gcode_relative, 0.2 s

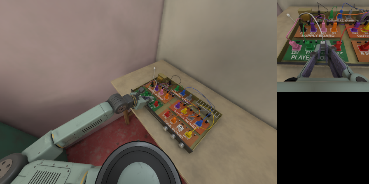R 624 -66 46, 53 -65 -55, -78 -63 -2, 12. Base. Camera 235 0 548, 67 0 -75, 0 -100 0

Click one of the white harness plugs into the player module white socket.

G91 G1 X0.0 Y-0.1 Z-0.9 A0.1 B0.1 C0.0 S30.0
